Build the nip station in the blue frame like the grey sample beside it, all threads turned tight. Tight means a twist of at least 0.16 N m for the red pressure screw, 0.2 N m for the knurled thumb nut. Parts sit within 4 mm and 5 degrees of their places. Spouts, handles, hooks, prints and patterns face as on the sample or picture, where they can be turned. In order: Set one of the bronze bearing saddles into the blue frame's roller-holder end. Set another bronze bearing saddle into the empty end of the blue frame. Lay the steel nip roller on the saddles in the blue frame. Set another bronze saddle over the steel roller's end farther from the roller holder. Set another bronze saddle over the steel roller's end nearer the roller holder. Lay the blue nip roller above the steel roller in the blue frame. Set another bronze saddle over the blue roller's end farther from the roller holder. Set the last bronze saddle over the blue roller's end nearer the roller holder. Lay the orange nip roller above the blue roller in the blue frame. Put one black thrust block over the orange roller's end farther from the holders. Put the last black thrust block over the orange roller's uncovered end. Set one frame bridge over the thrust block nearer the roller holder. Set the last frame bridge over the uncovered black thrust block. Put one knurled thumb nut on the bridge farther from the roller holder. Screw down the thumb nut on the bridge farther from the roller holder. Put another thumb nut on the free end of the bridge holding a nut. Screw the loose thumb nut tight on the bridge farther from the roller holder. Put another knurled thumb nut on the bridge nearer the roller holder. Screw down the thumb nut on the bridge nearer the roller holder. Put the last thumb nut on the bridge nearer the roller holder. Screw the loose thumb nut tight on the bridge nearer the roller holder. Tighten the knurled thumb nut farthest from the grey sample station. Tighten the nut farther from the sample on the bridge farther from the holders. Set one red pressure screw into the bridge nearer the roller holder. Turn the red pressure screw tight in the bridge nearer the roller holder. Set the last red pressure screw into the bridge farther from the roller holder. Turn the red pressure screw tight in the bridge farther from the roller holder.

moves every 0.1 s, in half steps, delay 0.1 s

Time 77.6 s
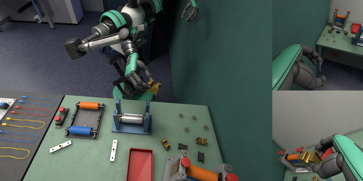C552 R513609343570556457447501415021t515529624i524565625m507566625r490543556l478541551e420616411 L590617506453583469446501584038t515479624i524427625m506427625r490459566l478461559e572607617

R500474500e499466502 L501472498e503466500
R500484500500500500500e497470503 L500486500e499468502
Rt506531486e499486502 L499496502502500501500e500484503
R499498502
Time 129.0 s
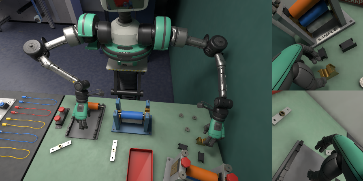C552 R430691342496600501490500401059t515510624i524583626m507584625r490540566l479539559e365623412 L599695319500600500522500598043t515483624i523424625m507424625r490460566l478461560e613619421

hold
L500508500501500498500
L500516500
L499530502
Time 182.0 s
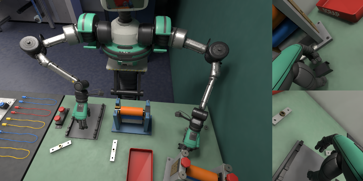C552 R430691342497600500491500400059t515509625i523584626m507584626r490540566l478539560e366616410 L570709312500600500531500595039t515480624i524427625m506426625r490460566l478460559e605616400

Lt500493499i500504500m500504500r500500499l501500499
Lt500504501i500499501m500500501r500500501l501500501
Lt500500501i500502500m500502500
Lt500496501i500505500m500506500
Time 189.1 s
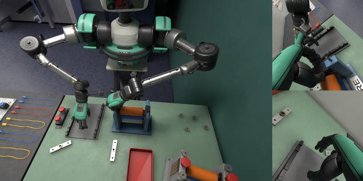C552 R430691342497600500491500400059t515509625i523584626m507584626r490540566l478539560e366616410 L476667351500600500600500493022t516471624i524434625m507434625r490458556l478458551e577600372

R489496491500496500500t500509500i500492500m500495500 Lt500497500i500502500m500502500
R474492481500488500500t500509500i500491500m500495500 L500498500t500501500i500499500m500499500
R452492464501480498500t500504500i500495500m500494500 L500488500t500502500i500499500m500499500
R435494449501472498500t500499500m500498500 L503470500t500502500i500498500m500498500
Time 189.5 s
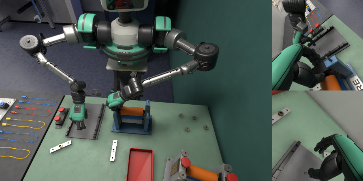C552 R428690340496600500495500400047t515516625i523577626m507579626r490540566l478539560e365616412 L476667351500600500600500493023t516471625i525433626m507433626r490458556l478458551e577600372

R422502440500466497500t500508499i500495499m500495499r500500499l500500499 L510446501500496500500t500502500i500498500m500498500
R415514437501464496500t500503500i500499500m500498500r500500501l501500500 L528436501503490500500t500504500i500497500m500497500r500502503l500501501
R416526435501464496500t500506499i500496499m500496499r500500499l501500499 L566450497508480499500i499498500r500502506l500502505e560484544
R420534436498466499500t500498500i500502500m500501500r500500501l500500501 L599470496513472500500t499503500r500501505l500501504e578494562
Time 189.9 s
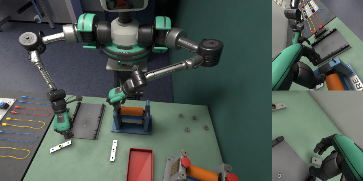C552 R409692326499600501522501402038t515521624i523573625m506574625r490540566l479539559e363614416 L481656351500600501600500498030t516475625i524430626m507430625r490459557l478459551e580597375

R432540444498470499500m500501500 L612482496514468502500r500500503l501501506
R446542456500476500500 L615486496514466502500r500500502
R462532470500482500500 L613488497514464502500r500500502l501501504
R477520483498490499500l501500500 L612492499513464503500r500500502l500500502
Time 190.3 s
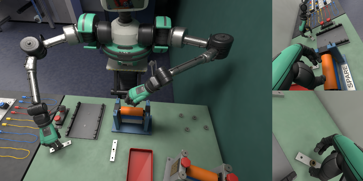C552 R395701314500600501541501409040t515520624i523574625m507575625r490540566l478539560e366617409 L504652350496599511597501523033t515477625i524430626m507429625r490459562l479461558e598598391

L614500503509464502500r500500502
R499500502499498502500 L614510506507464501500r500500502l500500501
L614520506506462500500r500500502
L610528508501462498500
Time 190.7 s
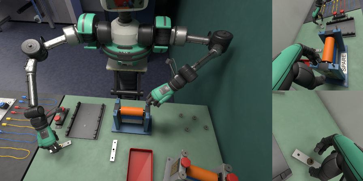C552 R393702313500600500544500410040t515519624i523574625m507575625r490540566l479539560e367619408 L528653351490598515587502549033t515477625i524430626m507429625r490459565l479461560e611606412

L606534509500462497500
L601536511498462496500e506540600
L600540513498462496500e498542594
R500500500 L597542513497462495500
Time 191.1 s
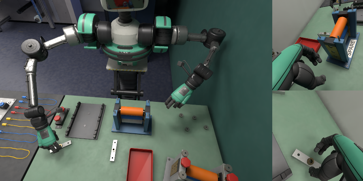C552 R393702313500600500544500410040t515519624i523574625m507575625r490540566l479539560e367619408 L551660353487599511569501572033t515477625i524430626m507429625r490459566l479461560e615615435

L596548514497462492500
L593548514497464492500
L592550513497464492500e482516564
L590552515497464492500e480518557
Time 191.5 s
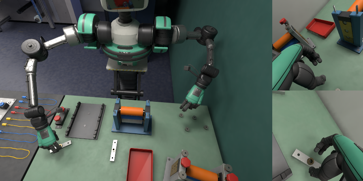C552 R393702313500600500544500410040t515519624i523574625m507575625r490540566l479539560e367619408 L569669356489599506550501587033t515477625i524430626m507429625r490459566l479461560e612621453

L588552515496464489500
L585552515496464489500
L575546512498468490500
L562540511499474492500e491504516
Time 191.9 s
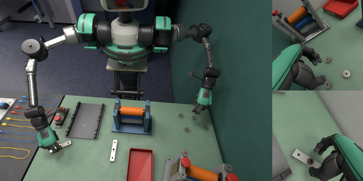C552 R393702313500600500544500410040t515519624i523574625m507575625r490540566l479539560e367619408 L591682359495600501521500598033t515477625i524430626m507429625r490459566l479461560e608623464

L543530508499482492500e494506510
L527518505500488494500e496504507
L513508503500494497500
hold
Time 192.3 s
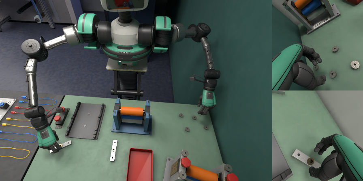C552 R393702313500600500544500410040t515519624i523574625m507575625r490540566l479539560e367619408 L599688361499600500509500600033t515477625i524430626m507429625r490459566l479461560e607623466

hold
R500510500
R498522499501502498500 L500500500
R500534497e510508485
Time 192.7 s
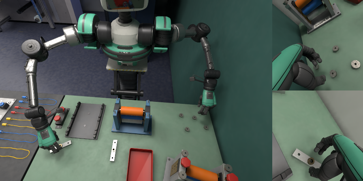C552 R393704313500600500544500410040t515519624i523574625m507575625r490540566l479539560e367619407 L599688361500600500508500600033t515477625i524430626m507429625r490459566l479461560e607623467

R501540498500502500500t500503500i500497500m500497500
R500536500i500499500m500499500r500500499l500500499
R499528502t500510498i500495499m500496499r500500498l500500498
R500514500t500501500i500499500m500499500r500500499l500500499
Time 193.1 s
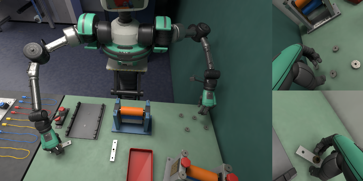C552 R393712313500600501543501410036t515522624i523573625m506573625r490540566l479539560e369622405 L599688361500600500508500600033t515477625i524430626m507429625r490459566l479461560e607623467

Rt500507499i500496500m500496499r500500499l500500499
Rt501512497i500494499m500493498r500500497l500500498
Rt501512498l501500497
Rt501513496i499492498m499493498r500500497l501501497
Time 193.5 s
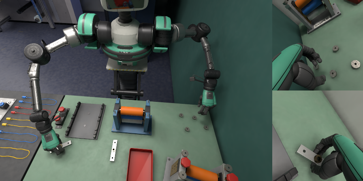C552 R393713313500600500543500410021t516531623i523568625m507568624r490540563l479539557e370623404 L599688361500600500508500600033t515477625i524430626m507429625r490459566l479461560e607623467

Rt501513496i499492498m499493498r500500497
Rt501514495i499491498m499492498l500501498
Rr500500497l500500498
Rt501515495i499491498m500492498l500500498
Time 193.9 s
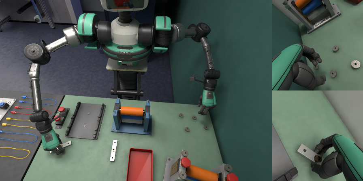C552 R393713313500600500543500410019t516532623i523566624m506566624r490540560l479540554e370623404 L599688361500600500508500600033t515477625i524430626m507429625r490459566l479461560e607623467

Rr500501497l500501498
Rl500501498
hold
hold
Rt501516495r499501499l500501499
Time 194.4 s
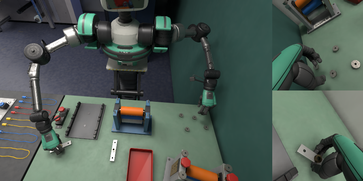C552 R393713313500600500543500410019t516532623i523566625m506566624r490541556l478542551e370623404 L599688361500600500508500600033t515477625i524430626m507429625r490459566l479461560e607623467

R501500498
hold
Rr500502499
hold
R500494500
R502484501
R507472504500498500500
R516464509500494500500
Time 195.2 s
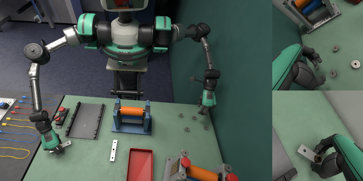C552 R394712313500600501543500410019t516532623i523566625m506566624r490543555l478542551e369622405 L599688361500600500508500600033t515477625i524430626m507429625r490459566l479461560e607623467

R522458511500490500500
R526456512500490500500
R535450514500488500500
R544438522501484498500
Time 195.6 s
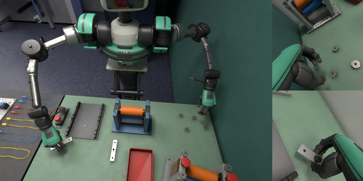C552 R398703315500600500548500412019t516532623i523566625m506566624r490543555l478542551e367619407 L599688361500600500508500600033t515477625i524430626m507429625r490459566l479461560e607623467

R553428527501480498500
R559420530500476500500e490472518
R562416530500476500500e494472510
R565416529501476498500e496478507
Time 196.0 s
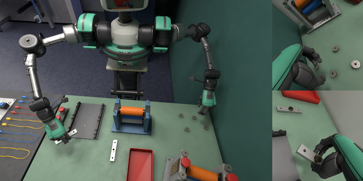C552 R409688320500600500561500420019t516532623i523566625m506566624r490543555l478542551e365614412 L599688361500600500509500600033t515477625i524430626m507429625r490459566l479461560e607623467

R568422532503474500500e500482500
R570422532501474498500e502478494
R575428536501472498500
R578432538501470498500
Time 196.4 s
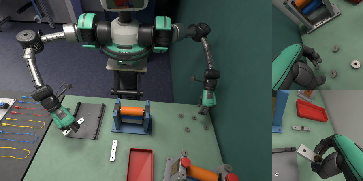C552 R424671327500600500574500433019t516532623i523566625m506566624r490543555l478542551e364609412 L599688361500600500508500600033t515477625i524430626m507429625r490459566l479461560e607623467

R582438539500470500500
R587448540502468501500
R591458542503466500500
R594470544501466498500e527480460
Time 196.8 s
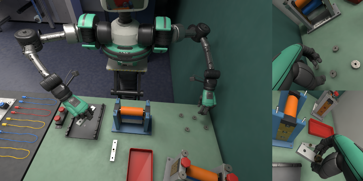C552 R439659335499600500586500449019t516532623i523566625m506566624r490543555l478542551e367605408 L599688361500600500508500600033t515477625i524430626m507429625r490459566l479461560e607624467

R596480545501466498500
R593486546501464498500
R582494542501468498500
R569496533498474499500
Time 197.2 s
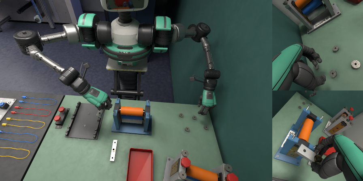C552 R462653345499600501597501477019t516532623i523566625m506566624r490543555l478542551e373602399 L599688361500600500508500600033t515477625i524430626m507429625r490459566l479461560e607623467

R550502525498482499500
R531508516501488498500e519496482
R516508509501494498500
R507504504
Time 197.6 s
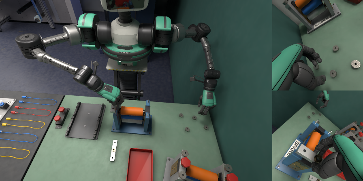C552 R474654351499600501600501492019t516532623i523566625m506566624r490543555l478542551e379602392 L599688361500600500509500600033t515477625i524430626m507429625r490459566l479461560e607623467

hold
hold
hold
hold
R497500500497500500500
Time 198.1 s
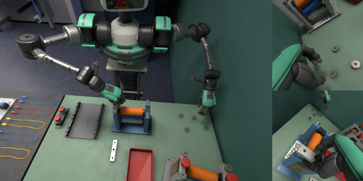C552 R475654352500600501600500493019t516532623i523566625m506566624r490543555l478542551e379602392 L599688361500600500508500600033t515477625i524430626m507429625r490459566l479461560e607623467

R496502502496500499500t500516495m500491497
hold
R499500502
hold
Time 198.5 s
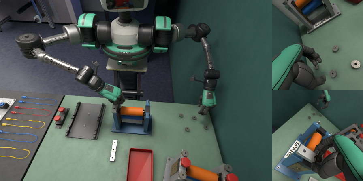C552 R474655352500600499600500493019t515532623i523566625m506566624r490543555l478542551e378602392 L599688361500600500508500600033t515477625i524430626m507429625r490459566l479461560e607623467

hold
R500500500499500502500
R500500500497502500500
hold
R502500501499504502500
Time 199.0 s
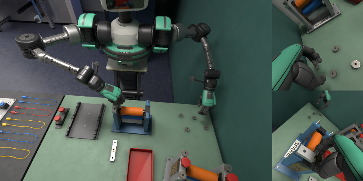C552 R474655352500600498600500492019t515532623i523566625m506566624r490543555l478542551e378602393 L599688361500600500508500600033t515477625i524430626m507429625r490459566l479461560e607623467

R502500501499504502500
hold
R500500500
R500502500
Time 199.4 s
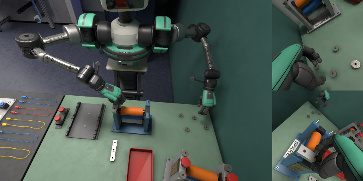C552 R475655352499600497600500490019t515532623i523566625m506566624r490543555l478542551e378601393 L599688361500600500508500600033t515477625i524430626m507429625r490459566l479461560e607623467

hold
R499504502
R499504502
R500504500
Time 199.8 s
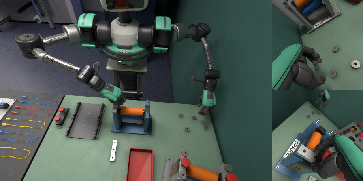C552 R475656352499600497600500490019t515532623i523566625m506566624r490543555l478542551e378602393 L599688361500600500508500600033t515477625i524430626m507429625r490459566l479461560e607623467

R500506500
R500508500
R500508500
R500510500
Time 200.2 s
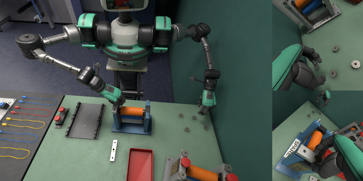C552 R474657352499600497600500490019t515532623i523566625m506566624r490543555l478542551e378602393 L599688361500600500508500600033t515477625i524430626m507429625r490459566l479461560e607623467

R500510500
R500510500t502516494i499493498m499491496
R500510500
R499510502
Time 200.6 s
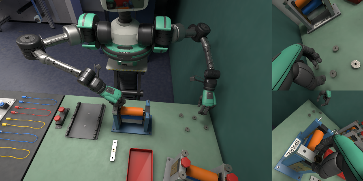C552 R475660352499600497600500490019t515532623i523566625m506566624r490543555l478542551e378603392 L599688361500600500508500600033t515477625i524430626m507429625r490459566l479461560e607623467

R499510502
R500510500
R500510500
hold
